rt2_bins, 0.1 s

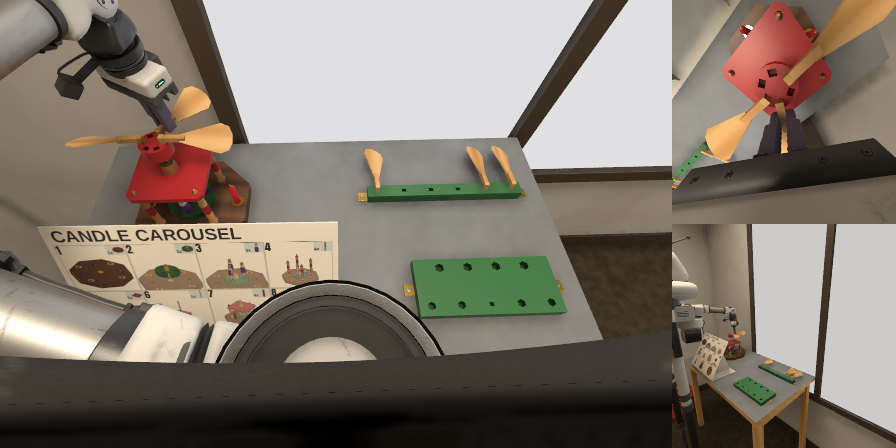R 704 296 238, 6 -1 -100, 49 87 2, 9. Base. Head -2 60. Camera 237 -2 657, 50 -2 -87, -3 -100 0

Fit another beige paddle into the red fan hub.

0 128 128 128 128 128 128 209 128 128 128 128 128
